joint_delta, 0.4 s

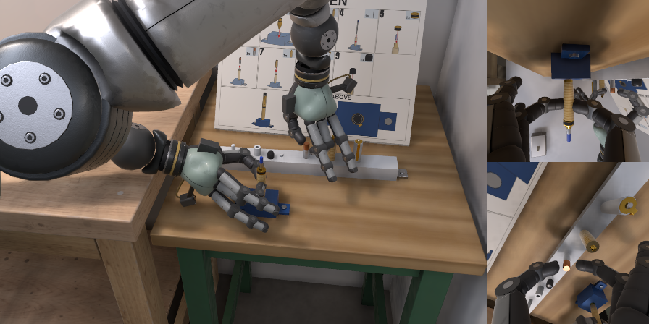R joints -34 121 3 101 -50 19 -89, 447 -532 870, 0 0 -100, -89 -46 -1, 22, tips 0 -21 129, 23 102 130, 0 19 131, -23 101 131. L joints 66 -14 -104 78 -8 -7 -26, 340 -440 881, -6 -93 -37, 99 -10 9, 7, tips 0 14 128, 23 -77 145, 0 -11 130, -23 -77 145. Torso joints 691. Base. Camera -276 -383 1405, 79 -3 -61, -6 -100 -4

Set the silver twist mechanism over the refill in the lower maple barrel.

R501500500500500500500490t500505500i500500500m500496500r500502498 L501500500499500500499493t500485491i500500500m500529474r500500500 B500500500
